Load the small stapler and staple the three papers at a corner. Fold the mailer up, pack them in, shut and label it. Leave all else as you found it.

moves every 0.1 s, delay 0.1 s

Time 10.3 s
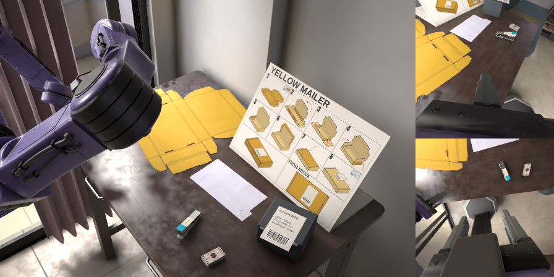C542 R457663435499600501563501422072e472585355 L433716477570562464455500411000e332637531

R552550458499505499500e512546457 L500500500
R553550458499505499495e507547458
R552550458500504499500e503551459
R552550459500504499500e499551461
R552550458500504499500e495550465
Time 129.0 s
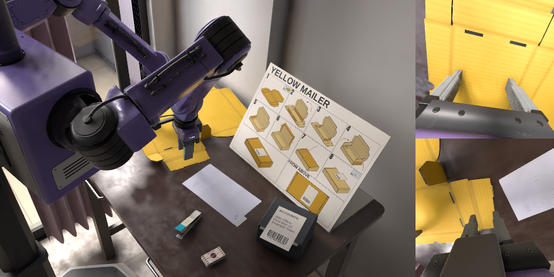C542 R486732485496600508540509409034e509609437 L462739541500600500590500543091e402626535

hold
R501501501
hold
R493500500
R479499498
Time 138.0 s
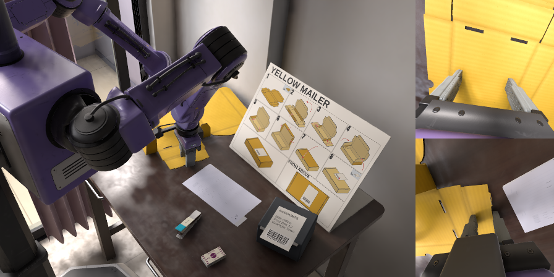C542 R486739488497600508540508409035e508616440 L462739541500600500590500543090e403626534

R500496507e500496499
R499491508e500493498
R499487509e501491496
R497486512e500491497
R496486514e499491498
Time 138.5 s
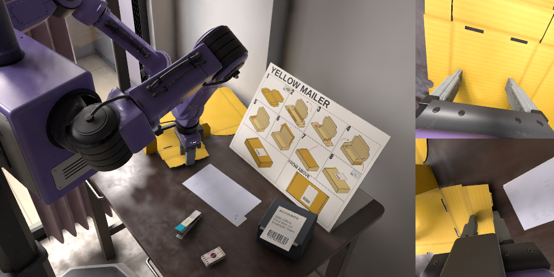C542 R486737488496600507540508409036e508614440 L462739541500600500590500543090e403626535

R495487517e498494500
R494490519
hold
R497499512
R501501504
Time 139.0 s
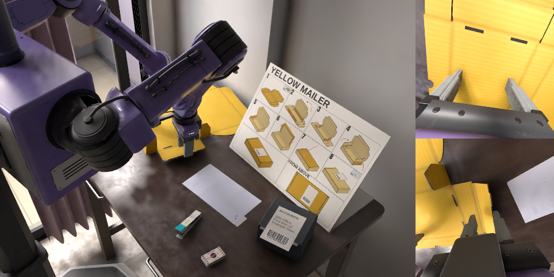C542 R484731491497600506540507408036e507612440 L462739541500600501590500543090e403626535

R504501497
R507507491
R509511487
R507511489
hold
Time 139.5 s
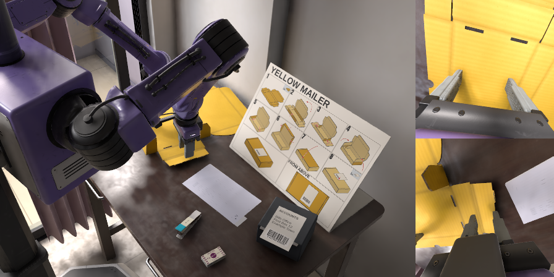C542 R485732489496600508540509409034e508611439 L462739541500600500590500543090e403626535

R502503499 L499513500
hold
hold
hold
R502510502e500507503
R502518502e499513506
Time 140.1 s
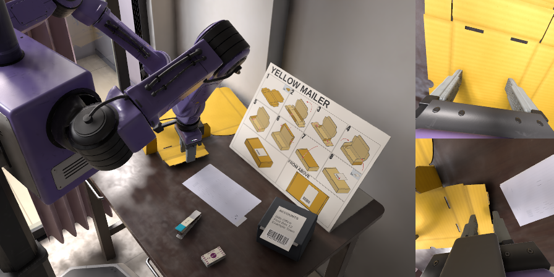C542 R486733487496600508540509409034e509611438 L462739541500600500590500543090e403626534

R500518505e498515508
R499510509500500499500e497510507 L499513500
R498500510e497502504
R498493510
R497490510
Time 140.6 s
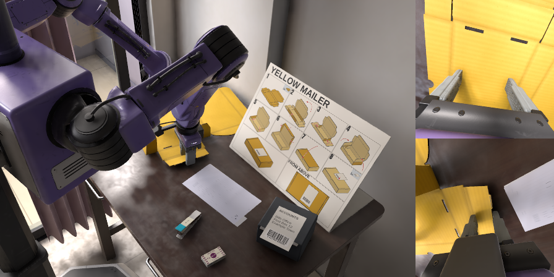C542 R486737489497600508540508409035e508614440 L462739541500600500590500543090e403626535

R496488512
R495489513
R495491515
R494496516
R494502516
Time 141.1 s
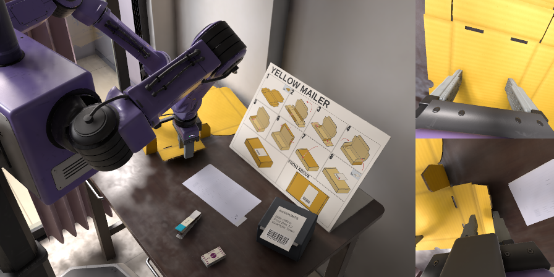C542 R484732492497600508540508409035e507612441 L462739541500600500590500543090e403626535

R496506513
R499508507500500501488
R501507501
R503505498
R503503498
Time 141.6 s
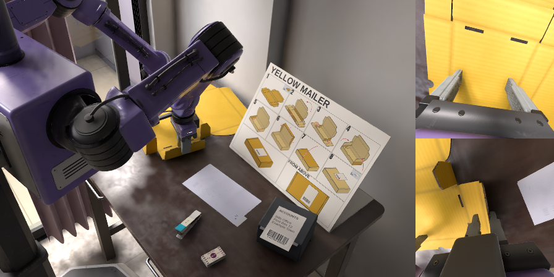C542 R483734494497600508540508409023e506614442 L462739541500600500590500543090e403626535

hold
hold
R501502502500500500477
hold
hold
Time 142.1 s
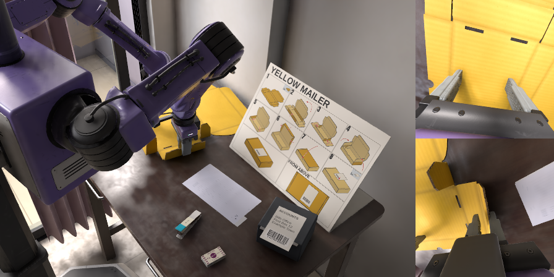C542 R483734493497600508540509409008e506614442 L462739541500600500590500543090e403626535

hold
R500500504
R500492505
R499483507e503492494
R497478511e501489495
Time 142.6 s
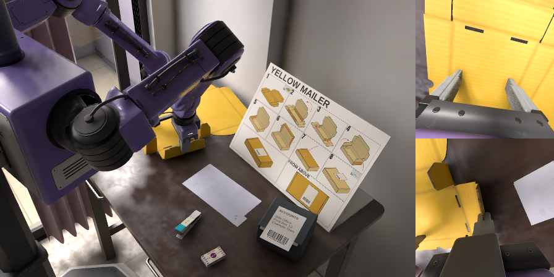C542 R484733493497600508540508409002e506613442 L462739541500600500590500543091e403626535

R495478515
R493480520
R492483523
R491488526
R490493527
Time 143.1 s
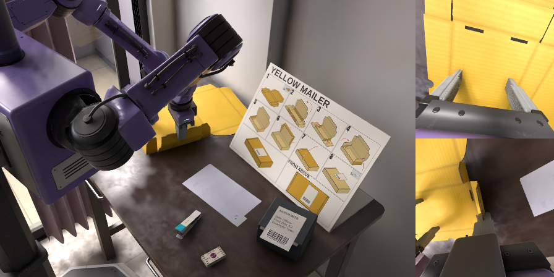C542 R481724499497600507540508409002e505609441 L462739541500600500590500543091e403626535

R489498528
R490502527e491512513
R493503520
R496503513
hold
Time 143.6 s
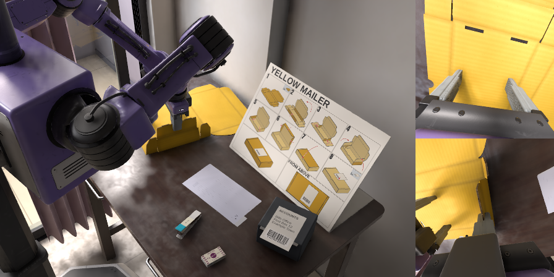C542 R477724508497600507540507409002e501613447 L462739541500600500590500543091e403626535

hold
R500500504
hold
hold
R504498496504500502500
R508496489507500503500
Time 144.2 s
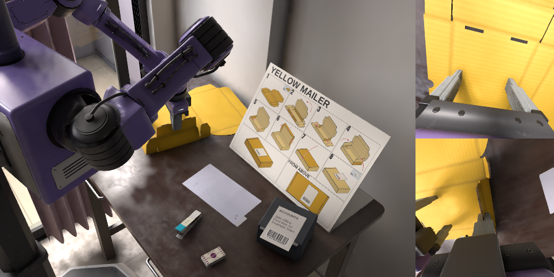C542 R477724509497600507540508409002e501613447 L462739541500600500590500543091e403626534

R511497482509500504500
R512500479509500504500 L499511500
R512504479509500504500e518491476 L499501500
R511507480508500504500 L499488500
R509507485506500503500 L499475500
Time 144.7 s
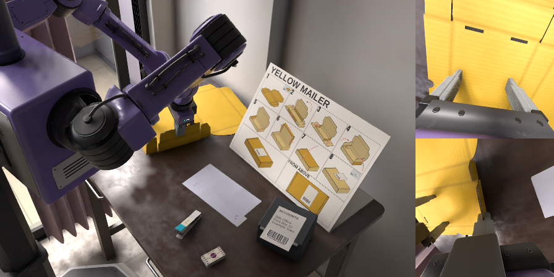C542 R481724500491597521539523411002e508608437 L462739541500600500590500543091e402625535

R506505489503499502500 L501463500500498500486
R511503488501494501500 L500461500500487500500
R518501483500488500500 L500464500499475500488
R525501477500483500500 L499469500499462499500e495472496
R528501474500481500500 L499474499498455499487
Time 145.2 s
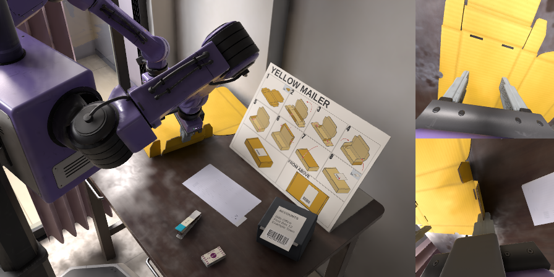C542 R485725495488597523546526415002e512609432 L462725542500600500582500558064e400615535

R529501474500481500500 L495478500498451499500
R528501476499481500500 L491482502498450500486
R526500479499481500500e516516467 L485487503497450500500
R522500482499482500500e513514470 L482491504497450500500
R515501487500488500500 L480495505497450500500
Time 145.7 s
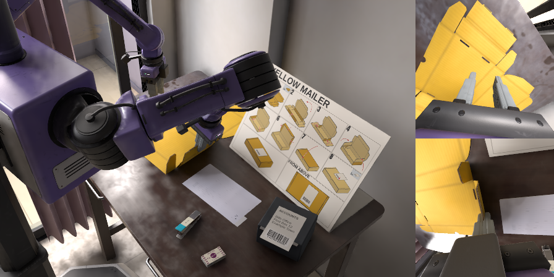C542 R497725485482597518568526431002e521615416 L459717542503600498525502597037e399604532

L479498505497450500500
R503501498500498499500 L478500505496449500500
L478501505496449500497
L478502505496450501500e496489496
R500500500 L479502504496453501500
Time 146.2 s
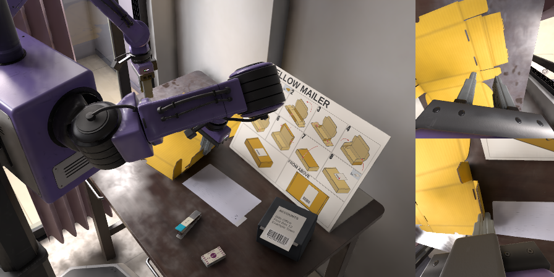C542 R500725483481597517574526437002e523617411 L450716544505600496453506588034e397597529

L485501502497466501500
hold
hold
hold
hold
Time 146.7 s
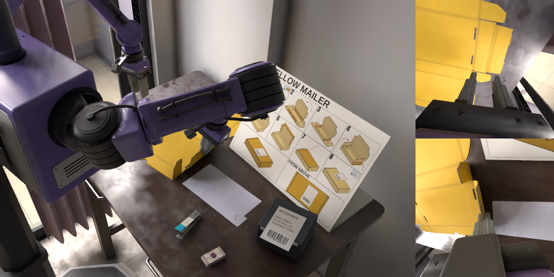C542 R500725483481597517574526437002e523617411 L445716545506600494424508565034e396594528

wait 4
R499499499
hold
R499499499
hold
hold
R500500499500500500528 L505517509
R500498499 L511534517
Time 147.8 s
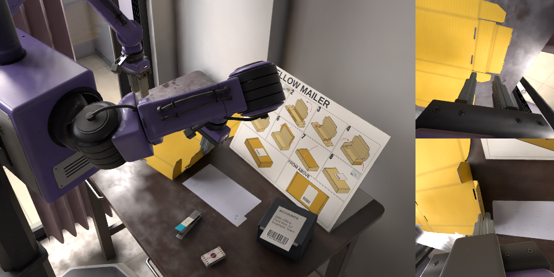C542 R499724483481597517573526437002e523617411 L445716545506600494425508565034e396594528

R500490499 L515549523
R501481499 L516550524500500499500
R501474498 L511536517
R499472499500497500515
R489479506501484496500e497492504 L502505502
